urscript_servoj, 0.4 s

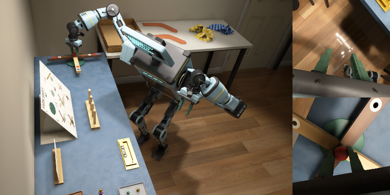R joints 52 136 -44 99 135 -67 142, 314 -637 79, 0 0 -100, -22 97 0, 31. L joints 156 77 -70 130 110 -110 56, 385 349 193, 34 0 -94, 0 -100 0, 44. Torso joints 227. Base. Camera 1388 703 1147, -65 -39 -65, -60 79 12
servoj([0.9096, 2.3808, -0.7669, 1.7313, 2.3523, -1.1719, 2.4815]) # right
rq_move(184) # right
servoj([2.7187, 1.3473, -1.2287, 2.2636, 1.9122, -1.9138, 0.9753]) # left
rq_move(153) # left
set_torso([0.227])
set_base([0.000, 0.000, 0.0000])

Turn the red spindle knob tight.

servoj([0.9099, 2.3820, -0.7675, 1.7324, 2.3525, -1.1707, 2.4847]) # right
rq_move(156) # right
set_base([0.000, 0.000, -0.0001])
